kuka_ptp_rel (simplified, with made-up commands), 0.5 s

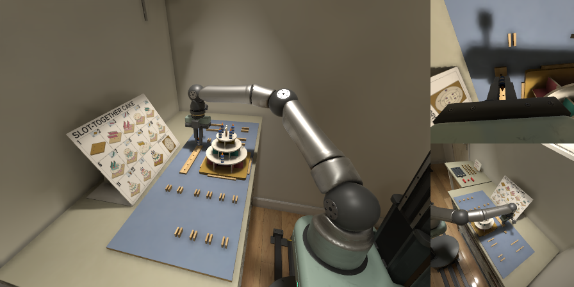R joints 68 64 72 65 -53 87 -97, 559 -367 54, 1 10 -99, -100 2 0, 11. Torso joints 421. Base. Camera 275 419 518, 22 -84 -50, -97 -23 -3

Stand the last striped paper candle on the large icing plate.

PTP_REL {A1 15.36, A2 -9.23, A3 7.97, A4 15.48, A5 5.50, A6 1.18, A7 1.51}
GRIP(6.8)
SET_torso({t1 -1.7})
